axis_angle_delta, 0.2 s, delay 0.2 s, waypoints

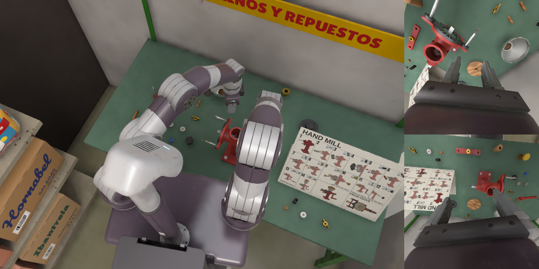R 312 -216 382, 0 0 -100, 0 100 0, 94. L 482 -93 262, 0 0 -100, 97 26 0, 48. Base. Camera -202 -154 1515, 39 11 -91, 17 -98 -4

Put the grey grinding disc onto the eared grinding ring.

right position: -0.1 0.2 0.0; rotation: 0.34 0.87 0.36 0.3
left position: -0.1 0.2 0.0; rotation: -0.39 -0.58 -0.71 0.4; gripper: 4.9
base: 0.4 -2.0 0.0
